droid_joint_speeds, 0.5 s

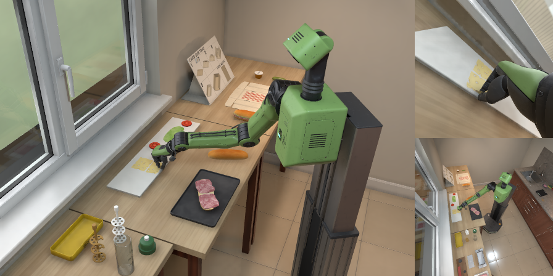R joints 9 31 76 -55 35, 513 -477 29, -1 -18 -98, 82 -56 9, 0, tips 15 36 125, 16 52 126, 6 44 72, -10 40 64. Torso joints 853. Base. Camera 606 1194 1281, -15 -82 -55, -99 17 2

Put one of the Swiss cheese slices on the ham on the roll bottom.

[-0.17, 0.11, 0.20, 0.21, 0.27, 1.00, 0.000, 0.000, 0.000, 0.000, 0.000, 0.000, 0.000, 0.000, -0.005, 0.000, 0.002, -0.003, 0.000, 0.000, 0.000, 0.000]
